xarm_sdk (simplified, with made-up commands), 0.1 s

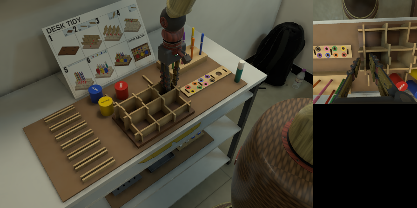R 540 -176 872, -1 1 -100, 37 93 1, 30. Base. Camera 182 521 1604, 35 -58 -74, -86 -51 -1
arm.set_servo_cartesian([540.3, -176.5, 871.9, 179.7, -0.5, 158.5])
arm.set_gripper_position(193)
base.move(0.0, 0.0, 0.0)

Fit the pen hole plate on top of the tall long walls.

arm.set_servo_cartesian([537.4, -180.5, 901.3, 179.7, -0.6, 160.5])
base.move(0.0, 0.1, 0.0)
